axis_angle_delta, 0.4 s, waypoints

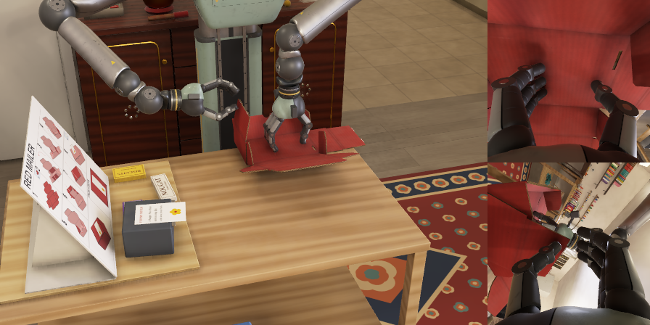R 416 -112 145, 4 99 -11, -56 11 82, 25, tips 0 -22 144, 23 22 146, 0 21 147, -23 21 147. L 477 37 20, 0 -1 -100, -1 100 -1, 72, tips 0 46 145, 23 -44 147, 0 -44 147, -23 -44 146. Base. Camera 2059 -471 934, -84 20 -51, 24 97 -2

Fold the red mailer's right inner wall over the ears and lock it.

right position: 1.8 2.1 -1.0; rotation: -0.09 0.99 -0.08 23.3; gripper: 2.6; thumb: 0.0 0.0 0.1; index: 0.0 0.0 0.0; middle: 0.0 0.0 0.0; ring: 0.0 0.1 0.0
left position: -0.1 0.0 -1.0; rotation: 0.90 0.44 0.01 0.6; gripper: 6.9; thumb: 0.0 -0.5 0.0; index: 0.0 0.2 0.1; middle: 0.0 -0.1 0.1; ring: 0.0 -0.3 0.1
base: 0.0 0.0 0.0
